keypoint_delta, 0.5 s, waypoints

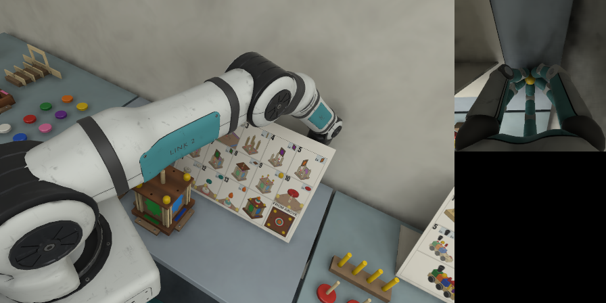R 345 738 634, 0 100 0, 100 0 8, 17, tips 0 -16 147, 16 -5 147, 10 14 147, -10 13 147, -16 -5 147. Base. Camera 755, 9 70 71, 99 -13 0

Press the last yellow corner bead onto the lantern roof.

R500500500517500502483500499t500511495i487504493m492488492r509488492l514504492 B500500500
